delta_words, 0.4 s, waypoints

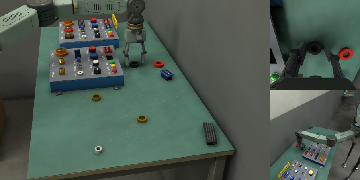R 6 637 1289, 0 100 -1, 98 0 21, 58. Base. Camera 664, 0 52 85, 100 -1 0

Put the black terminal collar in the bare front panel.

R down 7 B500500500
